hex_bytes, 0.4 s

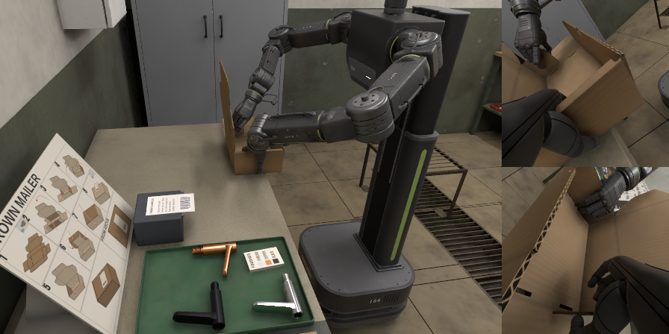R -33 547 1208, -41 90 10, -23 0 -97, 27, tips 13 12 91, 13 65 92, 6 36 62, -8 34 56, -18 33 50. L 32 582 982, 2 100 -3, 22 -3 -98, 5, tips 14 -29 105, 18 -47 104, 4 -48 105, -10 -49 101, -24 -47 92. Base. Camera 1398, 1 51 86, 100 -2 0

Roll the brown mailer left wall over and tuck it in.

7F781480A800800800ABF800800800800800800800800800800800800800800800800800800800800800FE8800800800800800800800800800800800800800800800800800800
